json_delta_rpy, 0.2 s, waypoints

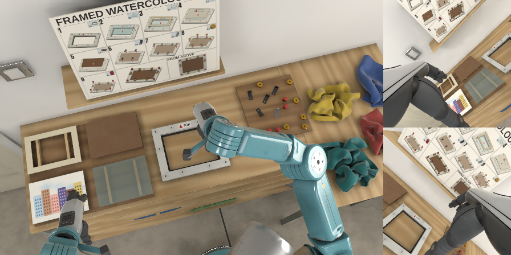R 518 22 1240, 0 0 -100, 100 0 0, 72, tips 15 -12 123, 16 105 124, 6 44 75. L 362 375 1215, 0 0 -100, -100 0 0, 96, tips 15 12 123, 21 -106 124, 4 -106 125. Base. Camera 187 137 2159, 35 -9 -93, -25 -97 0

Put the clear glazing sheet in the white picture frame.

{"right": {"position": {"x": -0.1, "y": -0.1, "z": 0.4}, "thumb": {"thumb_x": -0.1, "thumb_y": 0.3, "thumb_z": 0.1}, "index": {"index_x": 0.2, "index_y": 0.1, "index_z": 0.4}, "middle": {"middle_x": -0.5, "middle_y": -0.7, "middle_z": 0.7}}, "left": {"position": {"x": -1.8, "y": 10.1, "z": -8.0}, "rotation": {"roll": 1.2, "pitch": 0.7, "yaw": -2.5}}, "base": {"forward": 0.1, "left": 0.0, "turn_left": 0.0}}
